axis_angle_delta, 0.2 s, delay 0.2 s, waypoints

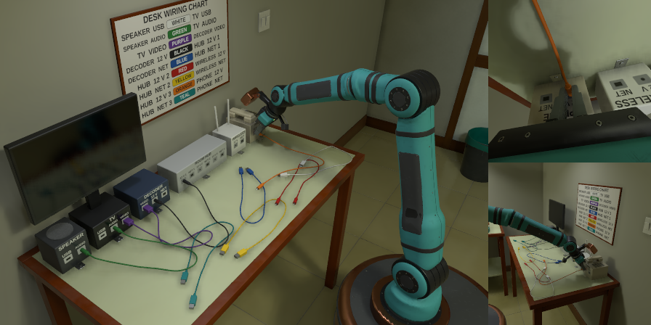R 519 -652 53, 38 -34 -86, 66 75 0, 10. Base. Camera 723 928 915, -8 -84 -54, -100 9 0

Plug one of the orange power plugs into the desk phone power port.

position: 0.1 0.0 0.0; rotation: 0.03 -0.74 0.67 0.6; gripper: 2.3
base: 0.1 0.0 0.0
